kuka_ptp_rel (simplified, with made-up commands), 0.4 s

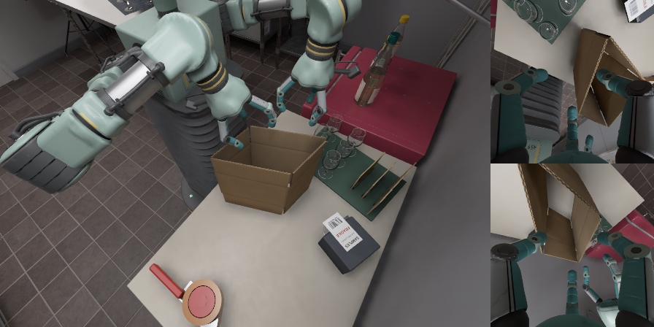R joints 113 49 -79 121 -106 102 135, 434 -153 354, 28 30 -91, -3 95 30, 87, tips 0 -52 147, 44 26 147, -45 26 147. L joints 105 11 -78 79 -119 128 -2, 497 -7 330, -5 -9 -99, 88 -48 0, 84, tips 0 50 147, 43 -25 146, -43 -25 146. Torso joints 405. Base. Camera 667 -441 754, -37 41 -83, 80 60 -6

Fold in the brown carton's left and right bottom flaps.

R: PTP_REL {A1 -2.11, A2 6.96, A3 -1.17, A4 6.55, A5 -1.62, A6 -0.67, A7 -3.98}
R: GRIP(87.6)
L: PTP_REL {A1 -1.46, A2 -9.83, A3 -2.02, A4 -18.99, A5 -1.01, A6 -3.66, A7 -5.67}
L: GRIP(84.4)
